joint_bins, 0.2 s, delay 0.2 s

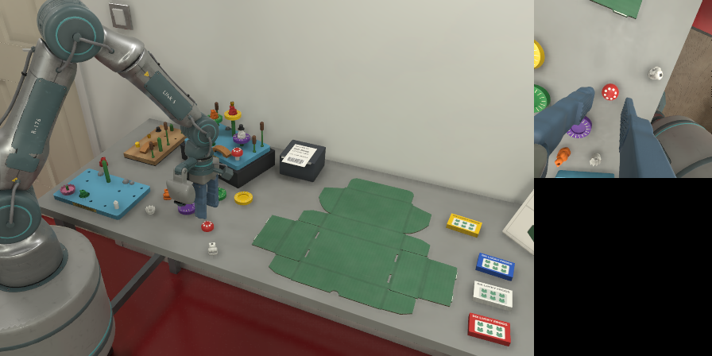R joints 33 26 120 -6 40 -120, 388 -249 71, -11 -1 -99, -99 -3 11, 45. Torso joints 134. Base. Camera -438 -874 901, 73 37 -57, 45 -89 -1

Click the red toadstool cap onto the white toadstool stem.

128 137 129 126 118 130 127 128 128 128 128
